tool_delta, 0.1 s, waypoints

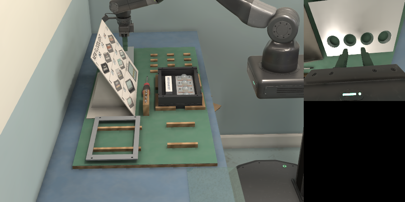R -150 847 2060, 0 100 -1, -3 1 100, 34. Base. Camera 932, -1 49 87, 100 3 0

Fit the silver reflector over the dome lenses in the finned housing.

R511510500500500504500 B500499500
